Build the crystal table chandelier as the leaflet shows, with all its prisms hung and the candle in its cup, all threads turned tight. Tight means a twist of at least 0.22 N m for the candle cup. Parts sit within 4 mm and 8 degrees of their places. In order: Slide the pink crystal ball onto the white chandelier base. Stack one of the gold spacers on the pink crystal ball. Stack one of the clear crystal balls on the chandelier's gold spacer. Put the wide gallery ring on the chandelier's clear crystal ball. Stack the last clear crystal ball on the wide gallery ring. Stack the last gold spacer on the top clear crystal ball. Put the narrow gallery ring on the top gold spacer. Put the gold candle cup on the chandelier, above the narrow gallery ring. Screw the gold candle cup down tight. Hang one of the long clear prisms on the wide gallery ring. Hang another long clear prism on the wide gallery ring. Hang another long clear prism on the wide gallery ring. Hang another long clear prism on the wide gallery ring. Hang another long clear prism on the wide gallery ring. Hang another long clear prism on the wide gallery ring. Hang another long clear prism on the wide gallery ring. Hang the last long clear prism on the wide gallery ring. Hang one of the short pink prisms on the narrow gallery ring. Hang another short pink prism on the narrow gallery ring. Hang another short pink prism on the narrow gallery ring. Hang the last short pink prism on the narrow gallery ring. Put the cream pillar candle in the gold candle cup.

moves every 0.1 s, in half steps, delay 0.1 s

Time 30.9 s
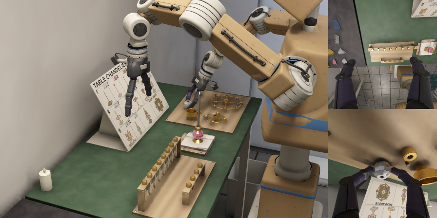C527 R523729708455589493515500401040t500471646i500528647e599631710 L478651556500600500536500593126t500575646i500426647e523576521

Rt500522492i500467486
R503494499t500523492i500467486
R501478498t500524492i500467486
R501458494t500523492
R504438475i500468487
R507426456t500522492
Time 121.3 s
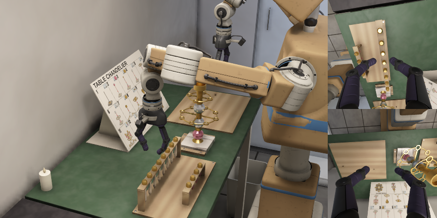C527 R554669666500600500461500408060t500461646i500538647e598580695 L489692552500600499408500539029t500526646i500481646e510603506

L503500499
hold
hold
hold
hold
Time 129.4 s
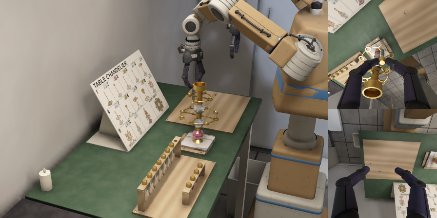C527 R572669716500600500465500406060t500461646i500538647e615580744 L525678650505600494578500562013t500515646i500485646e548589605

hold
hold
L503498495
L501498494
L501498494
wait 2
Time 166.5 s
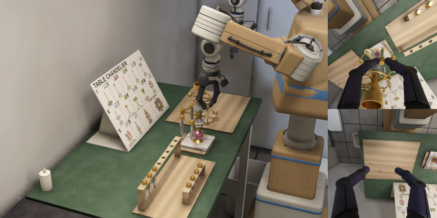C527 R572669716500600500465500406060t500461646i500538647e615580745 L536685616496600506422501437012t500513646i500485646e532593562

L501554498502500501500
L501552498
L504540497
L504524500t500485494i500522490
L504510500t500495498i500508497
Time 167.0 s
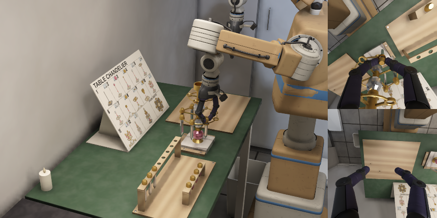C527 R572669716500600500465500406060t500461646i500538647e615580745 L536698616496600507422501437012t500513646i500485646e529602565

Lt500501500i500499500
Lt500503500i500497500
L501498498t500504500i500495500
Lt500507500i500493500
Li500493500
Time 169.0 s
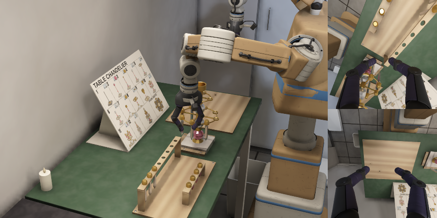C527 R572669716500600500465500406060t500461646i500538647e615580745 L514694586500600508402502482028t500523646i500478647e535601536

L435522415498542504500e507534465
L436524414498544504500e505534473
L439522417498544504500
L440520420498542504500
L445518427499538502500e490522511
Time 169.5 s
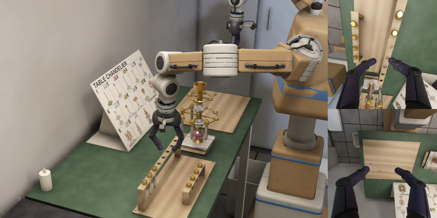C527 R572669716500600500465500406060t500461646i500538647e615580745 L499700566502600507401501517028t500523646i500478647e536608530

L458514442499530502500e489522512
L475508465498520504500e491514513
L489502483e494512508
L499496497499504502500e496504507
L504496502e496502507
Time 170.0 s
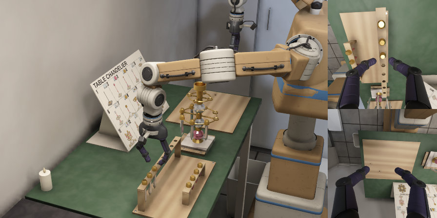C527 R572669716500600500465500406060t500461646i500538647e615580745 L490703554503600507407500536028t500523646i500478647e535612531

hold
hold
hold
hold
L504496505
hold
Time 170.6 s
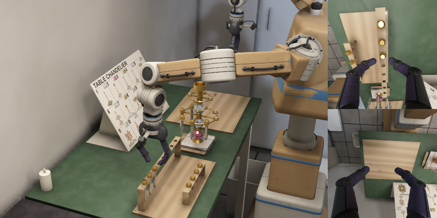C527 R572669716501600500465500406060t500461646i500538647e615580745 L490703554503600506407500536028t500523646i500478647e535612531

L504496505
hold
hold
hold
L503512499
L501528498
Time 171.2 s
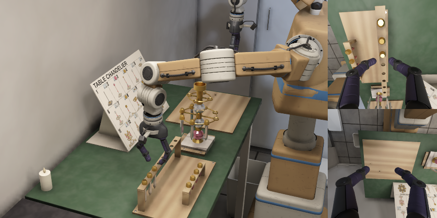C527 R572669716500600500465500406060t500461646i500538647e615580745 L490703555502600506407500536028t500523646i500478647e535612531

L501532498
L503528499t500495500i500506500
L504516500e496522503
Lt500495500i500506500e497514501
Lt500495500i500506500
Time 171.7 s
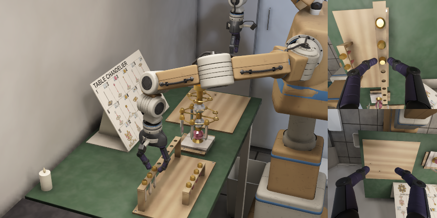C527 R572669716501600500465500406060t500461646i500538647e615580744 L490711554503600506407500536020t500518646i500482647e534617531

Lt500496499i500506498
Lt500495497i500509496
L502494501t500493497i500511496
L502482501t500492498
L504464502t500492498i500511496
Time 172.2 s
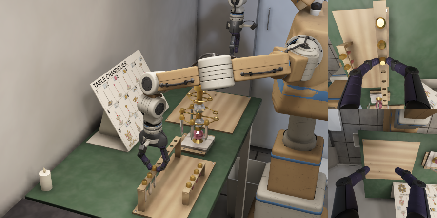C527 R572669716500600500465500406060t500461646i500538647e615580744 L490710554503600506407500536014t500516645i500486646e534617531

L504438502t500491497i500513495
L504418500t500491496i500514494
L504406500t500490496i500515494
L505404503t500489496i500517493e506446510
L511416510498494499500i500518493e507446513
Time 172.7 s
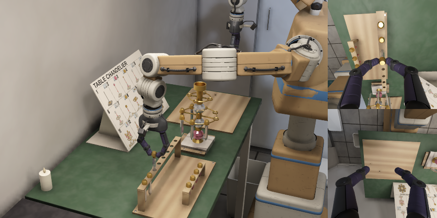C527 R572669716501600500465500406060t500461646i500538647e615580744 L490691554502600507407499536013t500515646i500486647e537606530

L521428520500486500500t500488495i500519492e510450507
L542452537501474498500t500487494i500520491e513468496
L561466556501462498500t500486494i500521491e513476491
L572476566498454499500t500485494i500522490e512480495
L575478572500450500500t500484493i500524489e508476502
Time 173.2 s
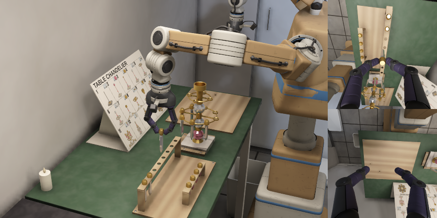C527 R572669716501600500465500406060t500461646i500538647e615580744 L499677564500600507401499514012t500515646i500486647e541597527

L578480576501450498500e503478511
L580480577501448498500t500483492i500526487e497480519
L578482576501448498500t500482492i500527487e496474529
L576480575504448497500i500528486e496466538
L576482575504448497500e492468550
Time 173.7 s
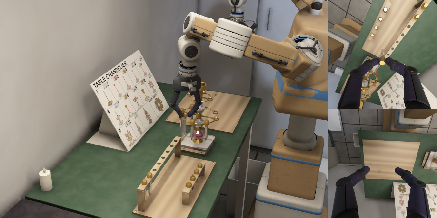C527 R572669716501600500465500406060t500461646i500538647e615580744 L519673583497600506405499467012t500515646i500486646e542589532

L575484577501450498500e487472561
L573494582501448498500e483476577
L567502588501448498500e480482591
L559512591504450497500e482490601
L555522591504450497500i500527487
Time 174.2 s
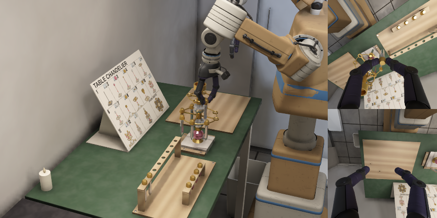C527 R572669716501600500465500406060t500461646i500538647e615580744 L536671604494600504431499428012t500515646i500486646e538583554

L547526589501452498500
L540526581501458498500
L530520560503468499500
L520512540503480499500
L511504517502490501500
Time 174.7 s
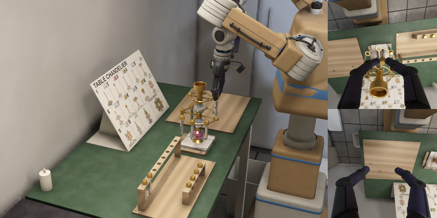C527 R572669717500600500465500406060t500461646i500538647e615580745 L546678624494600502461499408012t500515646i500486647e537585577

L505500503502496501500
Lt500483492i500526487
hold
L501498498
hold
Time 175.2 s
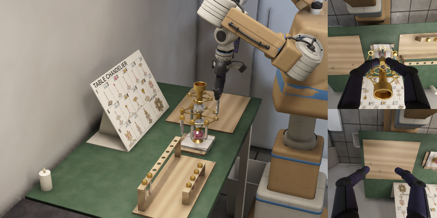C527 R572669716500600500465500406060t500461646i500538647e615580745 L547678626493600502464500407012t500515646i500486647e537585578

L499504497503500499500
L498514495
L497522492503500499500
L498526495
L499534497
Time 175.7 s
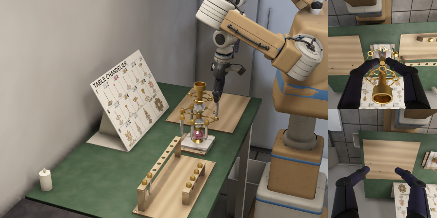C527 R572669716500600500465500406060t500461646i500538647e615580745 L546682626494600504464501407012t500515646i500486647e535589577

L501546498e491528513
L504554497
L504554497
L503546499
L503532499
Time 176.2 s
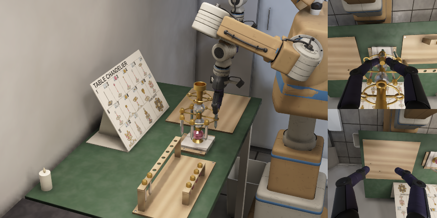C527 R572669716500600500465500406060t500461646i500538647e615580744 L546695625494600503464501407012t500515646i500486647e532598581

L503518499t500491497i500514495
Lt500499500i500501500
Lt500502500i500498500
Lt500504500i500496500
Lt500507500i500493500
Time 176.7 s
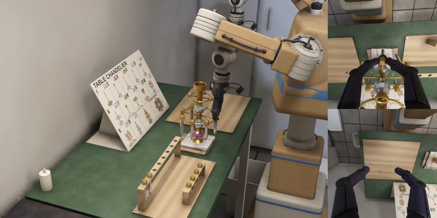C527 R572669716500600500465500406060t500461646i500538647e615580744 L546699626494600504464501407015t500516646i500485647e532600582

Lt500508500i500492500
Lt500508500i500493500
Li500494499
Lt500502500
Lt500498500i500499500
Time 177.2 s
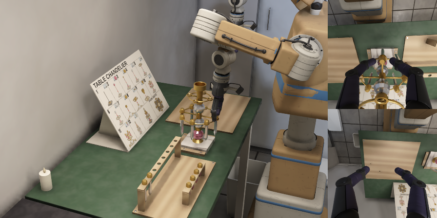C527 R572669716500600500465500406060t500461646i500538647e615580744 L546699626494600504464501407033t500526646i500477646e532600582

Lt500497500i500502500
Lt500497500
Li500503500
Lt500498500
hold
L500498496
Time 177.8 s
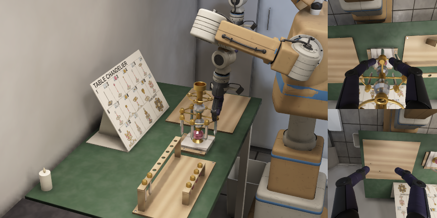C527 R572669716500600500465500406060t500461646i500538647e615580744 L546699626494600504464501407028t500523646i500478646e532600582

hold
hold
hold
L502482496t500500501
L503466495
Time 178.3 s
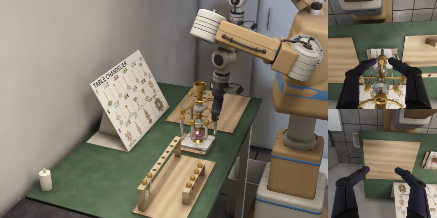C527 R572669716500600500465500406060t500461646i500538647e615580744 L546698625494600504464501407027t500522646i500478646e532599581

L510456480500496500500
L516452461500490500500
L518452438500482500500t500500499
L518458417500474500500e506462427
L495474410500466500500
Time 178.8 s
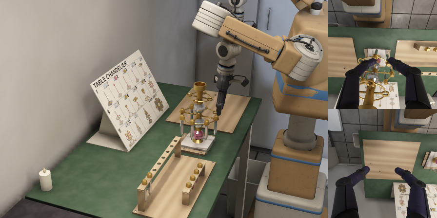C527 R572669716500600500465500406060t500461646i500538647e615580745 L549687616493600504473502404027t500522646i500478646e533592573

L468490409498460499500
L445506418498456499500
L433516425498454499500
L426520426498452499500
L425520428497452501500e509526430
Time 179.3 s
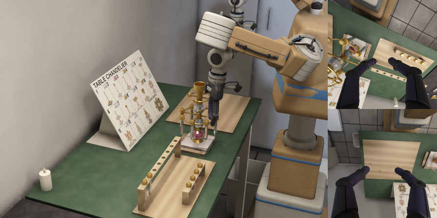C527 R572669716500600500465500406060t500461646i500538647e615580745 L534688592494600501516502401027t500522646i500478646e534595544

L426520426499454502500e514522442
L426520429499454502500e512526450
L426520429499452502500
L425520430497454501500
L425520428497454501500
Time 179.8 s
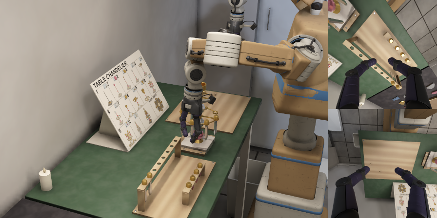C527 R572669716500600500465500406060t500461646i500538647e615580745 L514695572495600497557500418027t500522646i500478646e538602530

L425518430499454502500
L427518431498454504500
L425518430496454503500e490514511
L428518434497456501500e486518520
L432516440499458502500e481530524
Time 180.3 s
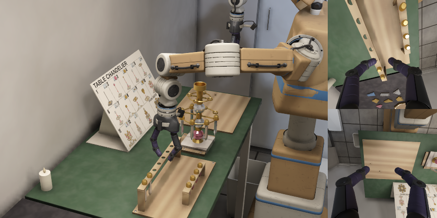C527 R572669716500600500465500406060t500461646i500538647e615580745 L494701553498600494586499448027t500522646i500478646e537608529

L449512454499468502500
L467506472498480504500
L485500490498490504500
hold
hold
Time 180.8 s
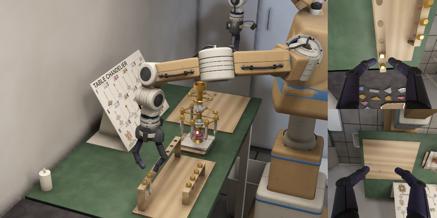C527 R572669716500600500465500406060t500461646i500538647e615580745 L486703545498600494593500464027t500522646i500478646e534612532

hold
hold
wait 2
L504496505
hold
hold
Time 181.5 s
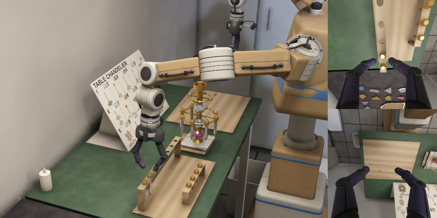C527 R572669716501600500465500406060t500461646i500538647e615580745 L486703546498600493593500464027t500522646i500478646e534611532

hold
L504512500
L504528500
L503532499
L503528499
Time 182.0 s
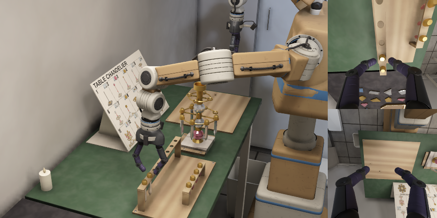C527 R572669716500600500465500406060t500461646i500538647e615580745 L486707545498600493593500464027t500522646i500478646e534613532

L504514500
L504502502
hold
Lt500495500i500505500
Lt500499500i500502500
Lt500491497i500513496
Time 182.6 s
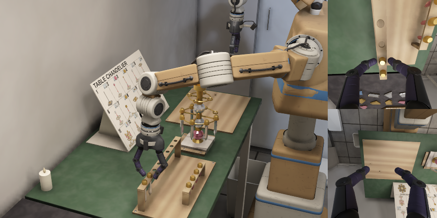C527 R572669716500600500465500406060t500461646i500538647e615580745 L486710545498600493593500464023t500520646i500480646e533616533

Lt500496500i500504500
Li500502501
Lt500497499i500506498
Lt500488495i500520491
Lt500480490i500531483
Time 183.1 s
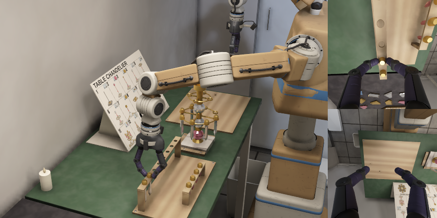C527 R572669716500600500465500406060t500461646i500538647e615580745 L486710545498600493593500464013t500516645i500486645e533616533

L504494502i500529484
L504480502t500479490i500529484
L504462500
L504436502t500485493i500522490
L504416502t500491497i500513495
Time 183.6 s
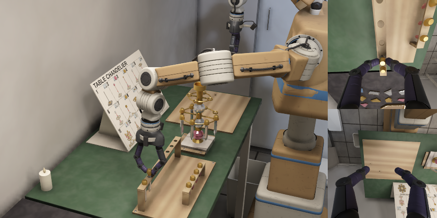C527 R572669716501600500465500406060t500461646i500538647e615580745 L486703545497600493593500464012t500515645i500487645e534612532

L504404502i500514495
L505404503t500488495i500518492
L512414511500502500500t500485493i500521490e506454510
L524432523500506500500t500483492i500524488e509452509
L544454545498512499500t500485493i500522489e511460505
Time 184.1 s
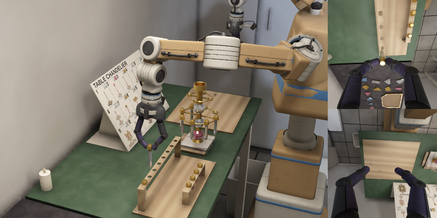C527 R572669716501600500465500406060t500461646i500538647e615580745 L487682547497600494593501463012t500515645i500486645e537603531

L561474565498518499500t500488495i500518492e512466504
L571484577501520498500t500491496i500514494e508472506
L574486580501520498500t500488495i500518492e503478513
L574486583501522498500t500486494i500521490e500474522
L574488580501522498500t500483492i500524488e500470531
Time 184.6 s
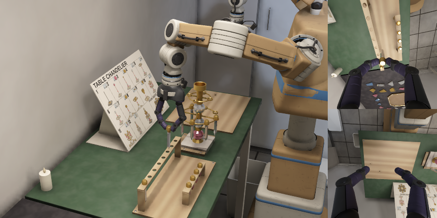C527 R572669716501600500465500406060t500461646i500538647e615580744 L505676567495600494584500446012t500515645i500486645e541592532

L574488580501520498500t500481491i500527486e497472537
L575486581501520498500t500479490i500530484e492478541
L574486580501522498500e492478547
L574488583502522496500e491478556
L574486583502522496500e493478562
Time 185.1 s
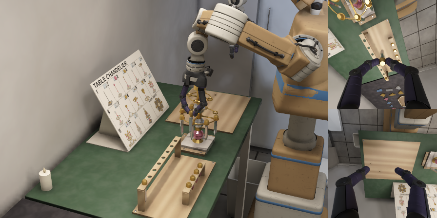C527 R572669716501600500465500406060t500461646i500538647e615580744 L524673588495600494572500431011t500515645i500487645e540585544

L574486580503522499500e495478567
L575486581503522499500e498480573
L575488581501520498500e502482580
L573490582501520498500e505484586
L566492586501522498500e510488590
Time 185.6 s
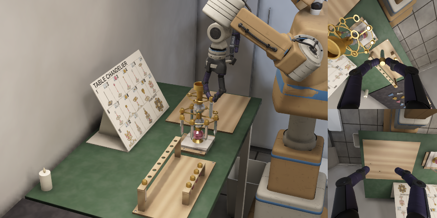C527 R572669716501600500465500406060t500461646i500538647e615580744 L542670610493600495557500418011t500515645i500487645e540578564

L552502592502522496500
L533516593501520498500
L509526592503516499500t500482491i500526486
L492532581503512499500t500481491i500528485
L485530560503510499500t500480490i500530484
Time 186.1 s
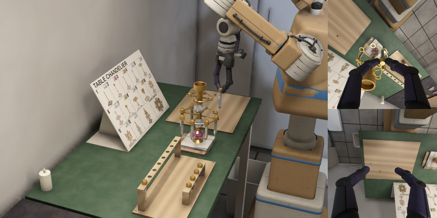C527 R572669716500600500465500406060t500461646i500538647e615580744 L549675635494600496543499410011t500515645i500487645e543582588

L486520536502506501500
L493508514
Lt500485493i500522489
Lt500491497i500513495
L500498496502500501500t500492497i500512495
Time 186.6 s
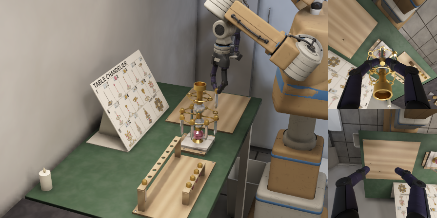C527 R572669716500600500465500406060t500461646i500538647e615580744 L547678640494600497541499409012t500515645i500486645e543585593

hold
hold
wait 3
L501498494
hold
L501498494
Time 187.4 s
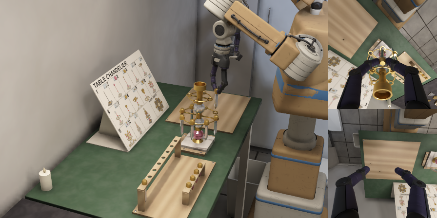C527 R572669716500600500465500406060t500461646i500538647e615580745 L547678639494600497541500409013t500515645i500486645e543585592

hold
hold
L502508496
L500520496
L500528496
